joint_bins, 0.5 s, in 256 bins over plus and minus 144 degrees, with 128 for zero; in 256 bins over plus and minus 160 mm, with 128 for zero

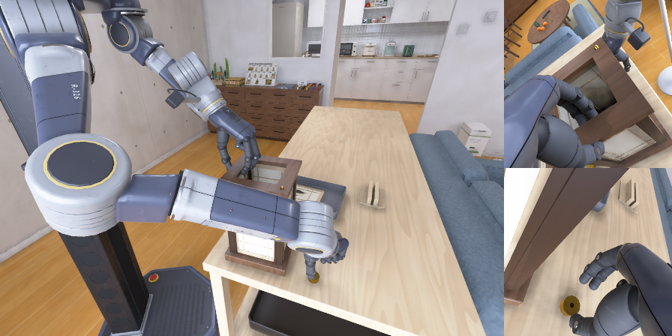R joints 59 58 -97 52 106 -47 -73, 535 -326 46, 0 0 -100, 64 77 0, 39, tips 15 20 124, 24 74 126, 6 74 126, -10 40 66, -21 39 60. L joints -18 46 -59 93 12 -91 55, 376 -180 238, -2 -4 -100, -89 45 0, 24, tips 15 -26 125, 24 -65 125, 6 -65 125, -10 -43 56, -22 -41 51. Torso joints 707. Base. Camera 362 -698 512, 8 88 -47, 99 -11 -3

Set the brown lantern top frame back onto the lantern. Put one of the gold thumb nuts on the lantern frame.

128 128 128 128 128 128 128 102 128 128 128 128 128 128 128 128 128 128 128 128 128 128 128 128 127 128 128 128 129 128 83 126 152 135 129 117 131 128 114 133 128 128 128 128 128 128 128 128 128 128
